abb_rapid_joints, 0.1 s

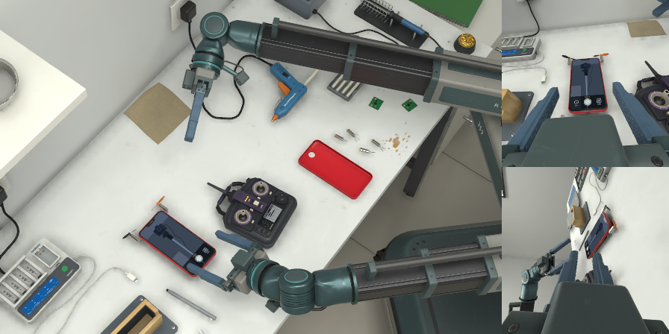R joints 21 157 170 72 -90 -11, 809 -220 126, 33 89 -31, 6 -35 -93, 22. L joints 1 90 113 53 -53 -66, 802 36 88, 62 -62 -48, -71 -71 0, 80. Torso joints 463. Camera 862 709 1636, -10 -48 -87, -99 14 3
T_ROB_R: MoveAbsJ [21.0,157.4,169.8,71.7,-90.4,-10.9], vmax, fine, tool0;
T_ROB_R: g_MoveTo 21.6;
T_ROB_L: MoveAbsJ [1.3,89.6,112.7,53.0,-52.5,-65.5], vmax, fine, tool0;
T_ROB_L: g_MoveTo 80.0;
Set_torso [463.2];

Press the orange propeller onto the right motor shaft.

Stop;
